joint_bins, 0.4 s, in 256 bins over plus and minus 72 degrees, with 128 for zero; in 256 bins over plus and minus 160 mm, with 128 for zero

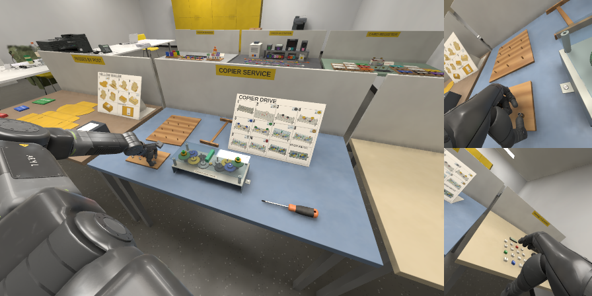R joints -31 63 45 131 57 -52 22, 405 -411 223, 42 2 -91, 91 5 42, 96, tips 15 -12 123, 21 106 124, 4 106 125, -13 107 122, -28 104 102. L joints 19 96 -56 83 64 -24 58, 341 693 22, -1 0 -100, -75 -66 1, 11, tips 17 -29 106, 18 -66 107, 7 -44 74, -10 -40 66, -22 -39 60. Torso joints 296. Base. Head 37 38. Camera 77 53 597, 61 47 -64, 60 -80 -2

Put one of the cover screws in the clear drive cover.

128 128 128 128 128 128 128 255 128 128 128 128 128 128 128 128 128 128 128 128 128 128 128 128 127 128 127 127 128 128 28 128 127 128 128 129 128 128 128 128 128 128 128 128 128 128 128 128 128 128 128 128
